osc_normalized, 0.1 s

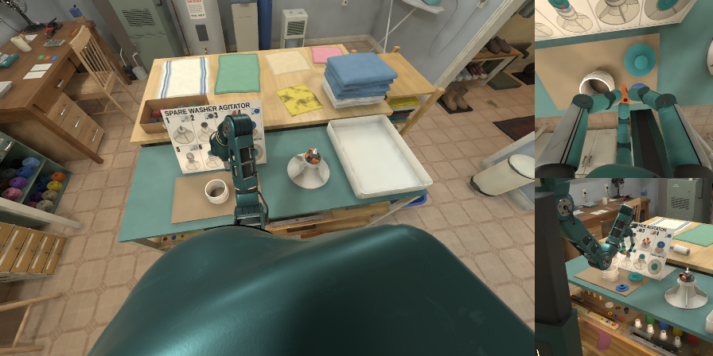R 508 -115 185, 2 0 -100, -84 -53 -2, 11, tips 0 -12 152, 14 8 152, -12 7 152. Camera 87 -34 767, 43 -26 -86, -51 -86 0

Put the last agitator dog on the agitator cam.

[-0.082, -0.145, 0.045, 0.003, -0.008, -0.087, 1.00, 0.000, 0.000, 0.000, 0.000, 0.000, 0.000, 0.000, 0.000, 0.000]
